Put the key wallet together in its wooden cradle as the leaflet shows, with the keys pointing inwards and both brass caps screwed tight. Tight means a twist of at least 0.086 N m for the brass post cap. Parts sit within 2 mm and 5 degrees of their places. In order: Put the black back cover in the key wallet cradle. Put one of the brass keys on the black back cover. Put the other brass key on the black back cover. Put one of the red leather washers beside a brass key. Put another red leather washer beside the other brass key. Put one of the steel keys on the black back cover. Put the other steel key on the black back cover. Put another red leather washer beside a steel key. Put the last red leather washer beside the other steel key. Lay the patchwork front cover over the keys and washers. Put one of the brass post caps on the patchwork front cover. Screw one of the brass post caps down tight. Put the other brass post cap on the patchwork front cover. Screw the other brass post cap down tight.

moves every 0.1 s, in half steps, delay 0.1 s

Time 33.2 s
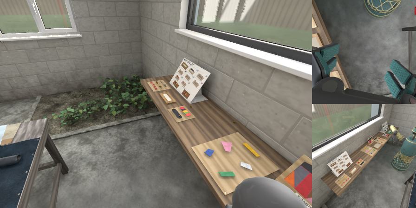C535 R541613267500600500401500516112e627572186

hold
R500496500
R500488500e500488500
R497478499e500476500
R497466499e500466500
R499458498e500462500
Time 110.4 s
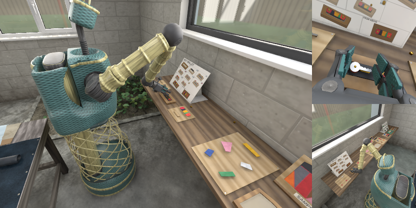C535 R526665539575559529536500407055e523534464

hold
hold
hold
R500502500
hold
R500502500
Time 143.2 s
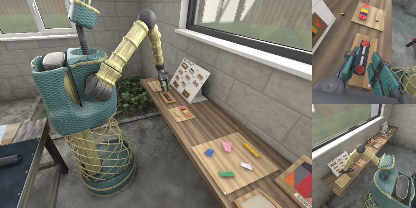C535 R525657539524572436407499464042e486518508

R532480443518500508500
R542486428524500510500e547466382
R550492417529500511500
R553496411532500512500
R553498406532500512500
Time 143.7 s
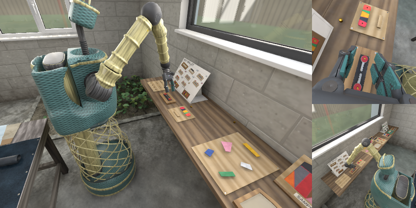C535 R535653521518586453407499464046e498510474

R552498409529500511500
R552498412529500511500e526500348
R551500414529500511500e521510349
R549504415529500511500e523526343
R547512416526500510500e517532358
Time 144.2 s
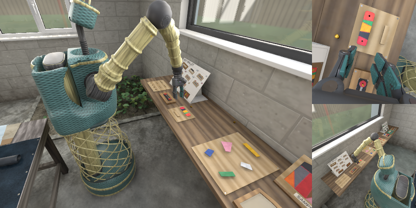C535 R548653499509597477407500464046e505510439

R545522425524502510500e516540377
R537530438521502509500
R526532456515500506500
R517528472508500502500
R506520490
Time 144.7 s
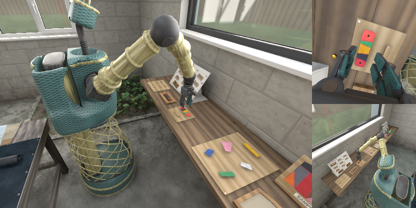C535 R559661480499600500407499464046e511523405

R500512500
hold
hold
R498506501
R497514504
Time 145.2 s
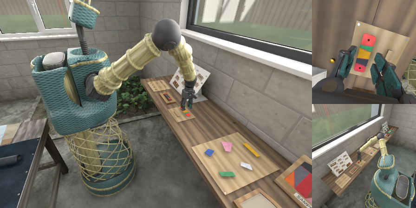C535 R560663479499600500407499464046e512524406

R497522504
R497528504
R497530504502498499500
R499528503
R500520500500500500500
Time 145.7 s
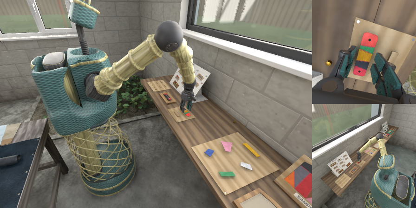C535 R559670480500600500407500464046e514526409

R500510500
hold
hold
R498500501500500500481
hold
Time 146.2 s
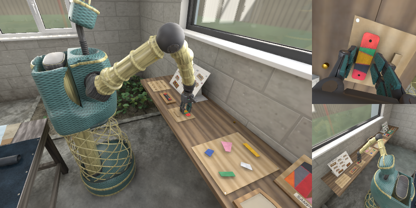C535 R559673480500600500407500464046e516528410

hold
R500498500
hold
hold
hold
R500490500
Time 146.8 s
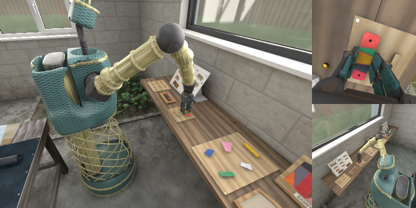C535 R559673480499600500407500464035e516528410

R500480500
R498466501
R497458502
R491460512
R483468528
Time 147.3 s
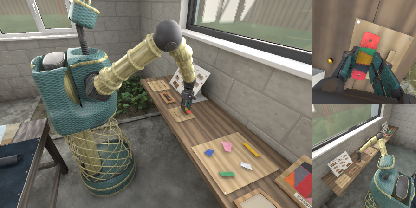C535 R558664481500600501407500464035e512524407

R470478549
R459486566
R451492580
R444498588
R441500592
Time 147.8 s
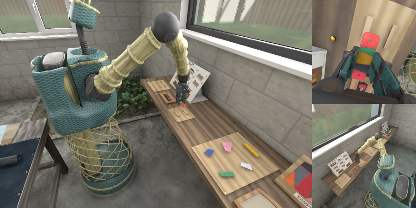C535 R549660497500600500407500464035e511519418

R441500592
R441500592
R443500591
R449502581
R458504569
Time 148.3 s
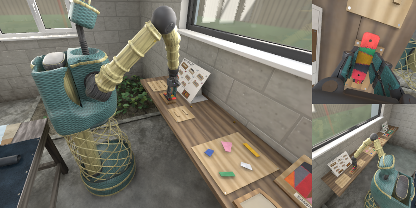C535 R532661523500600499407500464035e509514446

R470508549
R481510531
R490508515
R497504504
R500502500
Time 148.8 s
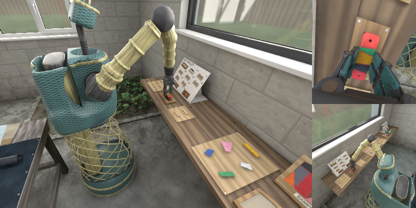C535 R527663531500600500407500464035e509515454

hold
hold
hold
R498508501
R499516503
R499518503
